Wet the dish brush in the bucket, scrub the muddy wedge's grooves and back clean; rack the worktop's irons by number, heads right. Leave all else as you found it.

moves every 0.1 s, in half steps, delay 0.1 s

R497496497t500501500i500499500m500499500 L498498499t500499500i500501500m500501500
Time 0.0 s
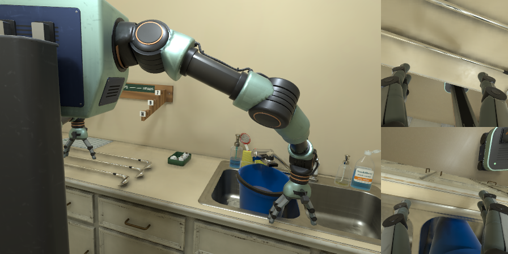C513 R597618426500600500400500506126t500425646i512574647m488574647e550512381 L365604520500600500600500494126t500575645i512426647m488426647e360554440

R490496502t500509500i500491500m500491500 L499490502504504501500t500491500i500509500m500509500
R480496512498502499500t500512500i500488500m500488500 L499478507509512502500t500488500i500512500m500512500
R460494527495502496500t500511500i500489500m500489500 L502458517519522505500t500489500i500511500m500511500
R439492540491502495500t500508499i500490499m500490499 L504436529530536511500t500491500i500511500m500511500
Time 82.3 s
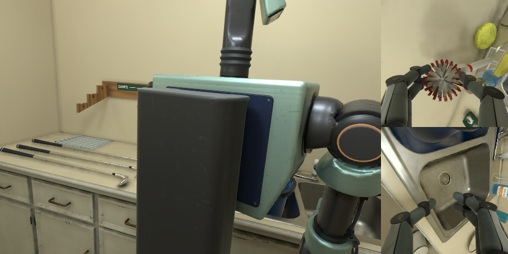C513 R638597433529586541550450571032t500475645i512524646m488524646e583597361 L586557565519555582498583445048t500534645i512467646m488470647e528557461

L503556500499500494500
L503554500499502494500
L500552500498502493500
L496546502496500492500
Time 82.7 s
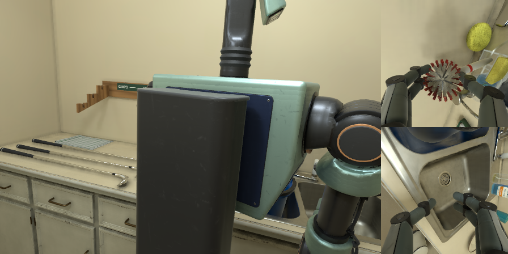C513 R638597433529587541550450571032t500475645i512524646m488524646e583597361 L588570565521555581500583444048t500534645i512467646m488470647e526561459

L493540502496500492500
L493532502498500490500
L490528502498500490500
L490524502498500493500
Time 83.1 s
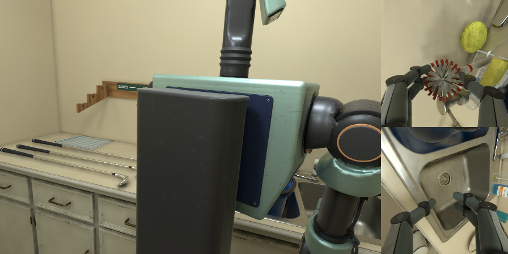C513 R638597433529586541550450571032t500475645i512524646m488524646e583597361 L587579566525555580505581442048t500534645i512467646m488470647e523564459

L492516501498500493500
L496510499
hold
L498500499t500479495m500519494
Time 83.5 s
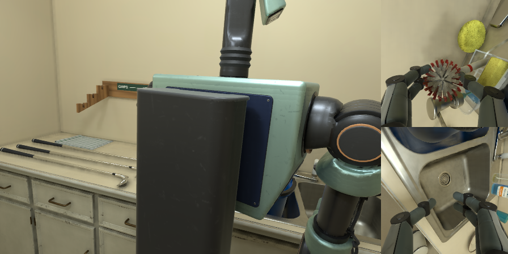C513 R638597433529586541550450571032t500475645i512524646m488524646e583597361 L586583567527555579509580441048t500534645i512467646m488470647e521566459

hold
hold
hold
hold
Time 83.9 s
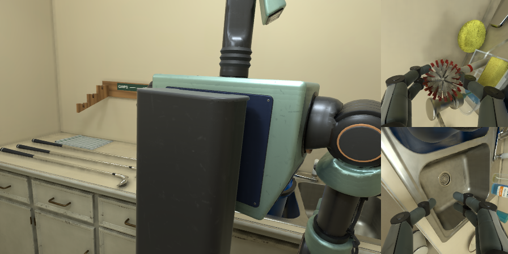C513 R638597433529586541550450571032t500475645i512524646m488524646e583597361 L586583567527555579509580441048t500534645i512467646m488470646e521566459

Lt500490498i500509498m500510498
Lt500501500i500501500m500501500
Lt500502500i500499500m500499500
Lt500503500i500497500m500497500
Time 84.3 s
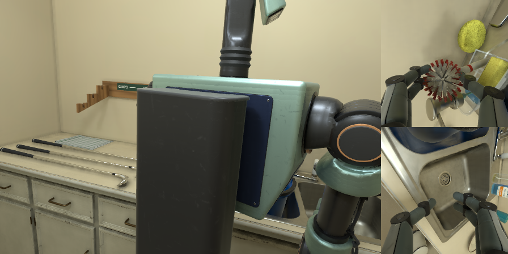C513 R638597433529586541550450571032t500475645i512524646m488524646e583597361 L586583567527555579509580441049t500535645i512466646m488470646e521566459

Lt500503500i500496500m500496500
Lt500507500i500492500m500489500
Lt500510500i500490500m500483499
Li500492500m500487500
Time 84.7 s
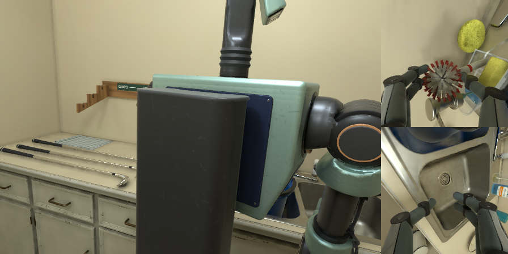C513 R638597433529586541550450571032t500475645i512524646m488524646e583597361 L586583567527555579509580441058t500539645i512462646m488465647e521566459

Lm500494500
hold
hold
Lt500500501
